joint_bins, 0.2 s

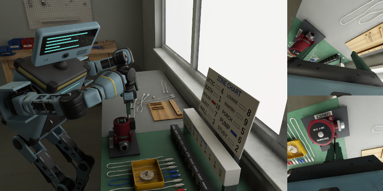R joints 128 9 -83 81 -84 100 -136, 520 6 168, -1 -1 -100, -49 87 0, 4. L joints 128 54 -74 130 91 -91 51, 446 192 199, 32 -15 -94, 42 91 0, 110. Torso joints 348. Base. Camera 997 -986 737, -33 85 -40, 94 35 -4

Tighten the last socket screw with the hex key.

127 128 128 128 127 128 118 1 128 128 128 128 128 128 128 255 128 128 128 128
